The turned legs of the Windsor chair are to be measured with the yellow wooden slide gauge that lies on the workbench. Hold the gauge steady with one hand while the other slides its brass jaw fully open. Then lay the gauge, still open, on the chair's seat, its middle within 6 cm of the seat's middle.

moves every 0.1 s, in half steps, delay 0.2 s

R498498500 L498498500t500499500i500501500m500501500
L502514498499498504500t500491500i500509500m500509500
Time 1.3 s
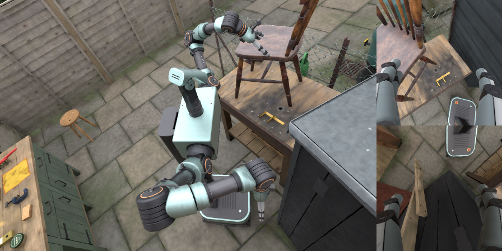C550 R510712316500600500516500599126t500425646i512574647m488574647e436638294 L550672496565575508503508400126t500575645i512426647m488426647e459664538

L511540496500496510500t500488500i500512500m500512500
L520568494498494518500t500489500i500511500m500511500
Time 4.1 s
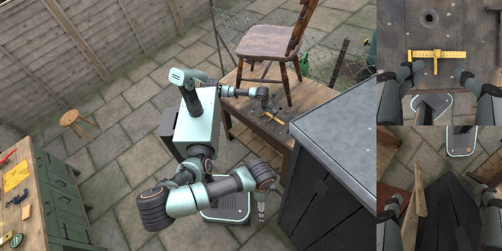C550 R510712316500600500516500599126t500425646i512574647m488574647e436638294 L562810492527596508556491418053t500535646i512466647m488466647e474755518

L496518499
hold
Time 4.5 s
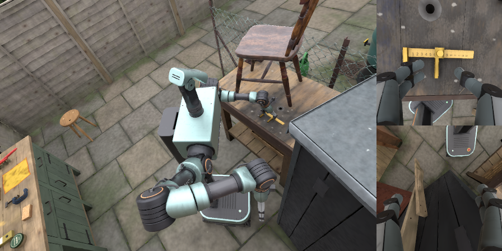C550 R510712316500600500516500599126t500425646i512574647m488574647e436638294 L562817492526596508557491418053t500535646i512466647m488466647e471760512

hold
hold
L498496502
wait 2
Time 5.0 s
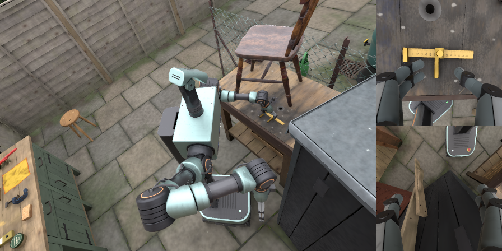C550 R510712316500600500516500599126t500425646i512574647m488574647e436638294 L562817492526596508557491418053t500535646i512466647m488466647e471760512

hold
L498500502500500502500t500492500i500508500m500508500
L498504502497500505500t500488500i500512500m500512500
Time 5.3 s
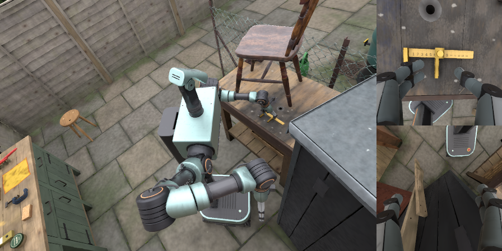C550 R510712316500600500516500599126t500425646i512574647m488574647e436638294 L562817492526596508557491418053t500535646i512466647m488466647e471760513

L500508500496500507500t500488500i500512500m500512500
L500510500498500508500t500497499i500502499m500502499
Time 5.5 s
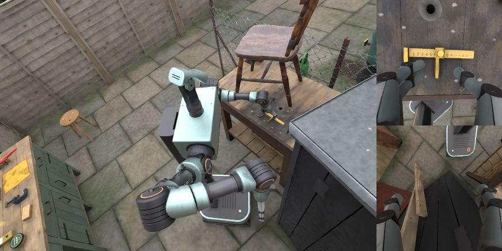C550 R510712316500600500516500599126t500425646i512574647m488574647e436638294 L562817492526596508557492418051t500534646i512467647m488467647e471760512

L498510500498500510500t500488497i500509498m500509498
L498510502496500509500t500498500i500502500m500502500
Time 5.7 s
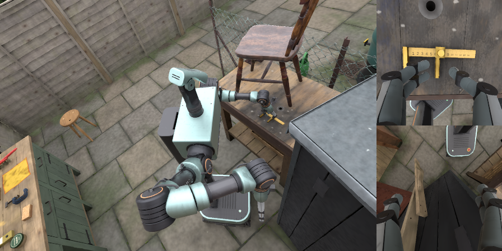C550 R510712316500600500516500599126t500425646i512574647m488574647e436638294 L562818492523597507557492418031t500525646i512476647m488476647e472760512

L500510500496500507500t500487497i500510498m500510498
L498510502498500510500t500501501i500500501m500500501
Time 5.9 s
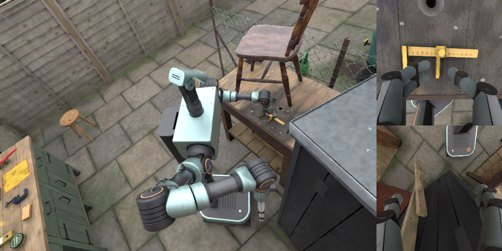C550 R510712316500600500516500599126t500425646i512574647m488574647e436638294 L562820492519598506558494418026t500521644i512478646m488478646e474761511

L498510500498500510500t500494498i500504499m500504499
L500508500498500510500t500505502i500498501m500498501
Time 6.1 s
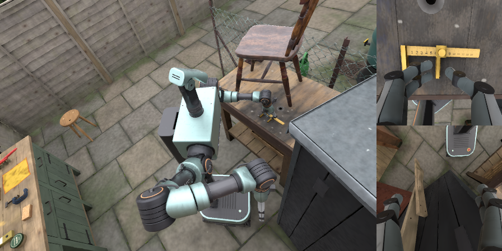C550 R510712316500600500516500599126t500425646i512574647m488574647e436638294 L562821492516599504558494419018t500517644i512482645m488482645e475761510

L498510500496500509500
L500510500496500507500i500498501m500498501
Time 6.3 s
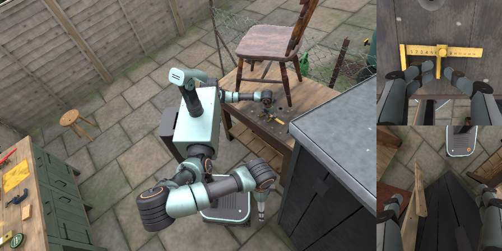C550 R510712316500600500516500599126t500425646i512574647m488574647e436638294 L562822492512599504558496419017t500516644i512482646m488482646e477762509

L498510502498500510500
L498510502498500510500
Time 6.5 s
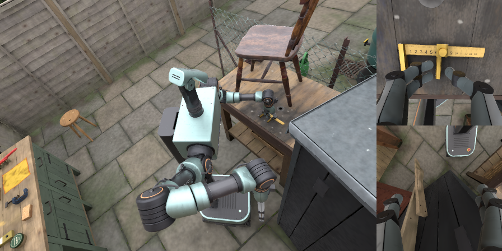C550 R510712316500600500516500599126t500425646i512574647m488574647e436638294 L562824492509600502558497419021t500519645i512481646m488481646e479763508

L500510502496500509500
L500510500496500507500
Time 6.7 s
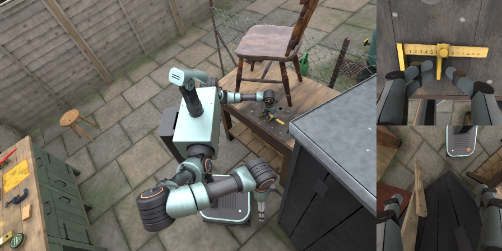C550 R510712316500600500516500599126t500425646i512574647m488574647e436638294 L562825492505600501558498419023t500520645i512481646m488481646e480763507

L500510500499500506500
L498510500
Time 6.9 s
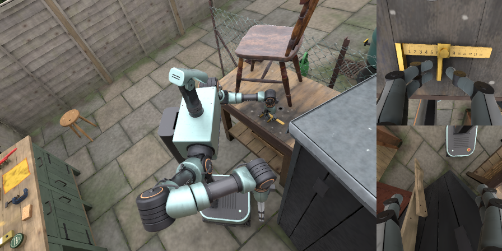C550 R510712316500600500516500599126t500425646i512574647m488574647e435638293 L562826493502600500558499419023t500520645i512481646m488481646e482764506

L498510500
L498510500
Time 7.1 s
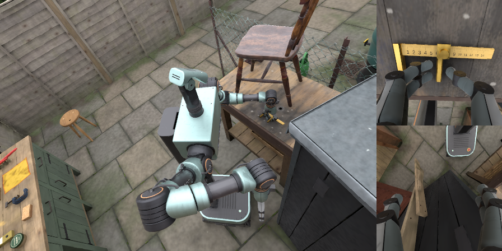C550 R510712316500600500516500599126t500425646i512574647m488574647e435638293 L562827492500600500558500419023t500520645i512481646m488481646e483764504

L498510502
hold
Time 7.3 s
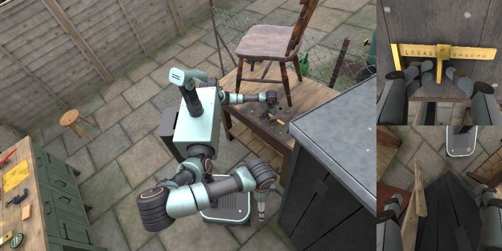C550 R510712316500600500516500599126t500425646i512574647m488574647e435638293 L562828492500600500558500419023t500520646i512481646m488481646e483764504

L498498502
hold
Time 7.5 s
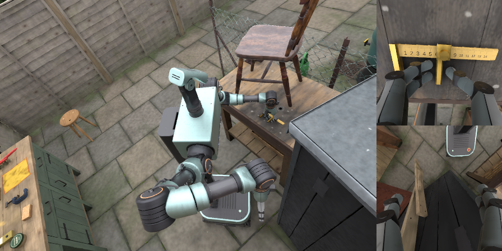C550 R510712316500600500516500599126t500425646i512574647m488574647e435638293 L562829492500600500558500419023t500520645i512481646m488481646e483765503

hold
hold
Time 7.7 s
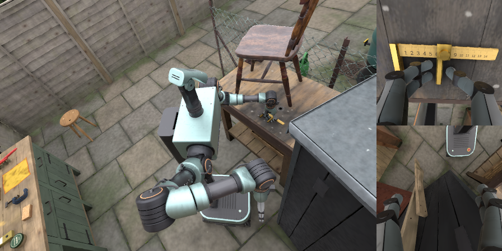C550 R510712316500600500516500599126t500425646i512574647m488574647e436638293 L562829492500600500558500419023t500520645i512481646m488481646e483765503

hold
hold
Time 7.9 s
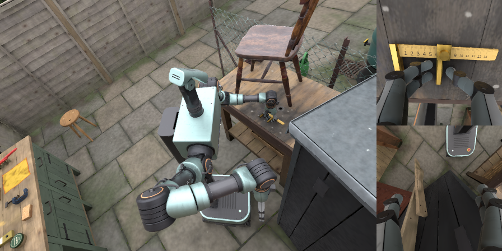C550 R510712316500600500516500599126t500425646i512574647m488574647e436638294 L562829492500600500558500419023t500520645i512481646m488481646e483765503

L498502500t500495500i500505500m500505500
hold
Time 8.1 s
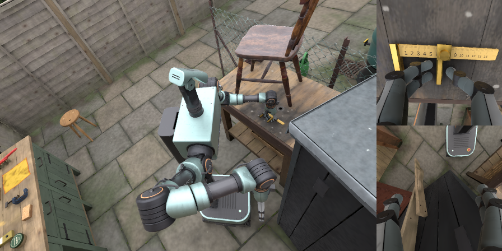C550 R510712316500600500516500599126t500425646i512574647m488574647e435638294 L562829492500600500558500419023t500521645i512481646m488481646e483765503

L498504502t500495500
Lt500495500i500505500m500505500
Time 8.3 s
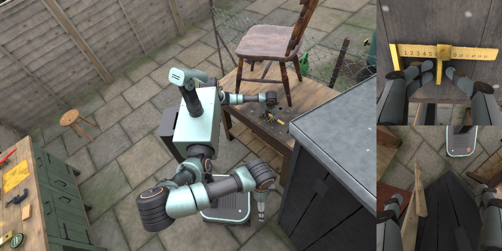C550 R510712316500600500516500599126t500425646i512574647m488574647e435638293 L562829492500600500558500419022t500520645i512481646m488481646e483765503

L497504504t500495500i500505500m500505500
Lt500495500
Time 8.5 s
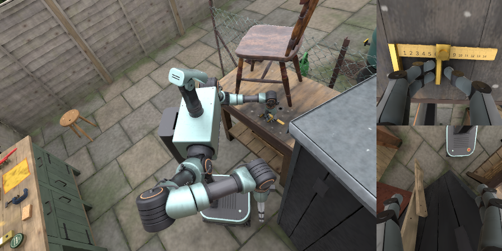C550 R510712316500600500516500599126t500425646i512574647m488574647e435638293 L562829492500600500558499419015t500517646i512485646m488485646e483765503

Lt500495500i500505500m500505500
Lt500495498i500503499m500503499
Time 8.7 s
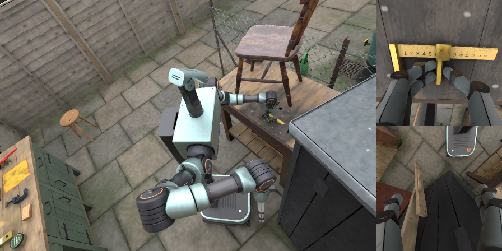C550 R510712316500600500516500599126t500425646i512574647m488574647e436638293 L562829492501600500558499419012t500515646i512487647m488487647e483765503

Lt500485493i500511495m500511495
Lt500475486i500519491m500518491
Lt500473484i500521489m500520489
